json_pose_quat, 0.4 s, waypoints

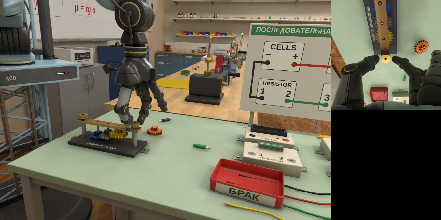R 745 64 914, 0 0 -100, -23 97 0, 33, tips 0 -29 175, 30 120 161, 0 27 178, -30 120 161. Camera 1235 -385 1148, -62 73 -29, 76 65 3
{"arm": {"position": [0.745, 0.064, 0.914], "rotation": [0.001, 0.115, -0.993, -0.001], "gripper": 0.033, "thumb": [0.000, -0.029, 0.175], "index": [0.030, 0.120, 0.161], "middle": [0.000, 0.027, 0.178], "ring": [-0.030, 0.120, 0.161]}}

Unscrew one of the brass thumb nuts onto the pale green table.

{"arm": {"position": [0.745, 0.064, 0.913], "rotation": [0.001, -0.271, -0.962, 0.002], "thumb": [0.000, -0.030, 0.175], "index": [0.030, 0.125, 0.157], "ring": [-0.030, 0.125, 0.157]}}
